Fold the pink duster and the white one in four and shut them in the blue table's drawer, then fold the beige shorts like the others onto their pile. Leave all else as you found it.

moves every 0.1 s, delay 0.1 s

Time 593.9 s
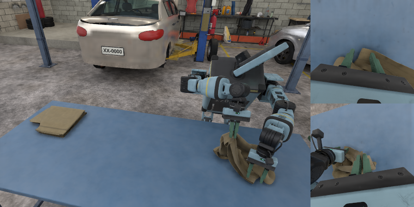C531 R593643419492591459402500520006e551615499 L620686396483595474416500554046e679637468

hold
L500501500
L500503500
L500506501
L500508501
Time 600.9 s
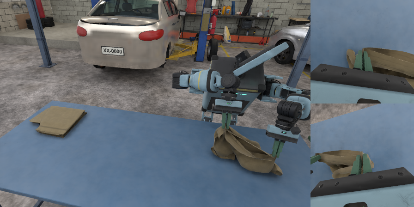C531 R585635426491586450402501520007e539612507 L638653403482590460408499538003e711618468

R496490507 L511478508497494500500
R496490507499500502500 L511478509496494500500
R498489507499500502500 L510476511496494500500
R498488508498501501500 L510476512496494500500
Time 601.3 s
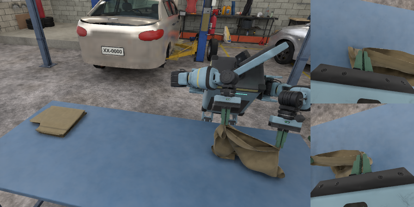C531 R584631429490584447402500520006e537610509 L641643408484587454405499532003e716613470

R498488508498501501500 L510477512496494500500
R498487509 L509478512496495500500e509485508
R498486509499500502500e498491507 L509478513497495500500
R499487509498501502500e497491508 L509478514497495500500
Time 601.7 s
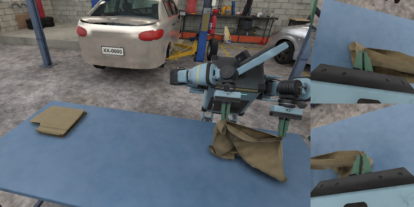C531 R585626433490583445402501520006e536607511 L644633414486584448403499525003e720607474

R499487510498501501500 L508478514496495500500
R499487511498501501500 L508480514497497500500e506495504
R499487512498501502500 L507480515497498500500e506499502
R500486512498501502500 L508480516497499500500e506497503
